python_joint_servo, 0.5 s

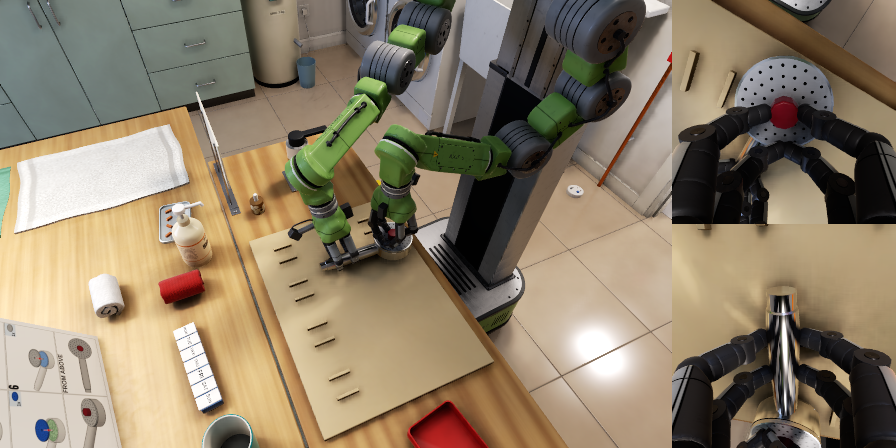R joints -30 38 33 13 49 -105 155, 535 142 31, -18 21 -96, -8 -98 -20, 21, tips 18 -19 146, 18 18 145, -18 18 146, -18 -17 146. L joints -7 -27 61 79 60 -148 0, 425 159 62, 1 0 -100, -40 92 0, 18, tips 19 17 145, 18 -17 145, -18 -4 146, -18 5 145. Torso joints 689. Camera 808 674 825, -29 -60 -75, -89 45 -2
right.servo_j([-0.523, 0.666, 0.575, 0.221, 0.847, -1.831, 2.708])
right.gripper.move(0.021)
right.move_thumb(0.018, -0.019, 0.146)
right.move_index(0.018, 0.018, 0.145)
right.move_middle(-0.018, 0.018, 0.146)
right.move_ring(-0.018, -0.017, 0.146)
left.servo_j([-0.115, -0.469, 1.073, 1.371, 1.048, -2.584, 0.005])
left.gripper.move(0.018)
left.move_thumb(0.019, 0.017, 0.145)
left.move_index(0.018, -0.017, 0.145)
left.move_middle(-0.018, -0.004, 0.146)
left.move_ring(-0.018, 0.005, 0.145)
torso.move(0.689)

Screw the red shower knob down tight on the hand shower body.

right.servo_j([-0.524, 0.662, 0.579, 0.223, 0.847, -1.832, 2.706])
right.gripper.move(0.006)
right.move_thumb(0.018, -0.002, 0.139)
right.move_index(0.018, -0.008, 0.132)
right.move_middle(-0.018, -0.007, 0.134)
right.move_ring(-0.018, 0.007, 0.135)
left.servo_j([-0.135, -0.422, 1.008, 1.408, 1.090, -2.632, -0.375])
left.gripper.move(0.004)
left.move_thumb(0.019, -0.008, 0.132)
left.move_index(0.019, 0.020, 0.124)
left.move_middle(-0.018, 0.033, 0.119)
left.move_ring(-0.018, -0.031, 0.120)
